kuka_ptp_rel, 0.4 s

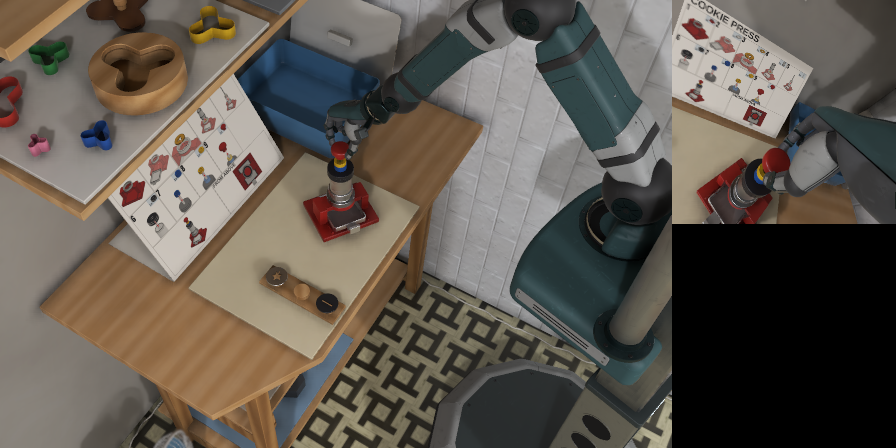R joints -11 36 113 -8 16, 609 131 236, 1 17 -99, 100 -3 0, 20, tips 15 21 124, 16 69 125, 7 44 63. Torso joints 791. Base. Camera -164 872 1426, 43 -40 -81, -69 -72 -1

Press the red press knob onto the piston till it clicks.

PTP_REL {A1 -0.03, A2 1.35, A3 -0.29, A4 -1.03, A5 0.02}
GRIP(5.3)
